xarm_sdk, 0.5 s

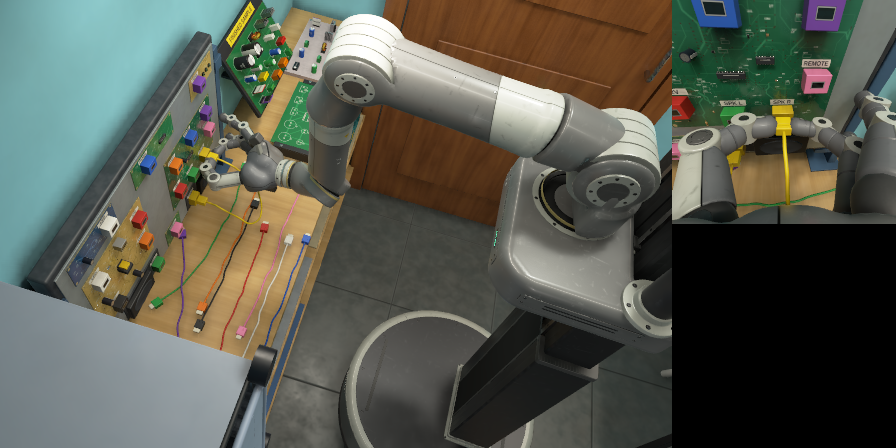R 752 -66 983, 98 -6 -21, -6 -100 -1, 12, tips 0 -19 155, 30 94 176, 0 16 158, -30 94 176. Base. Camera 342 651 1946, 8 -56 -83, -94 -31 11
arm.set_servo_cartesian([752.1, -65.6, 983.4, -176.3, -77.7, -7.2])
arm.set_gripper_position(67)
arm.move_thumb(0.0, -19.5, 155.4)
arm.move_index(30.3, 94.2, 176.0)
arm.move_middle(0.0, 15.8, 157.7)
arm.move_ring(-30.3, 94.2, 175.9)
base.move(0.0, 0.0, 0.0)

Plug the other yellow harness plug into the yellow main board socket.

arm.set_servo_cartesian([752.8, -65.7, 984.3, -175.8, -78.1, -7.9])
arm.set_gripper_position(1)
arm.move_thumb(0.0, 0.3, 144.6)
arm.move_index(30.3, 94.3, 175.9)
arm.move_middle(0.0, -17.0, 136.6)
arm.move_ring(-30.3, 94.3, 175.9)
base.move(0.6, 0.0, 0.0)
